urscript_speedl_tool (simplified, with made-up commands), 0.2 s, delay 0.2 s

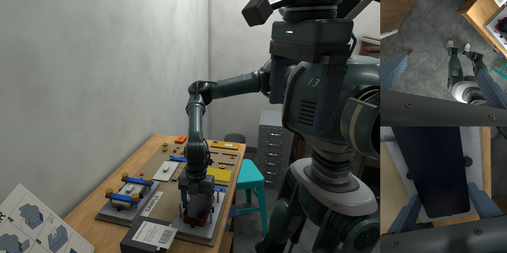R 5 581 688, 0 100 -1, 95 0 -31, 74. L 155 124 360, 0 100 0, -18 0 98, 110. Base. Camera 649, -1 39 92, 100 3 0

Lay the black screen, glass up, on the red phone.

right: speedl(in_tool([0.000, 0.000, 0.062, -0.04, -0.01, 0.00]), a=5)
right: rq_move(85)
left: speedl(in_tool([0.000, 0.000, 0.000, 0.00, 0.00, 0.00]), a=5)
left: rq_move(0)
set_base([0.000, 0.000, 0.00])
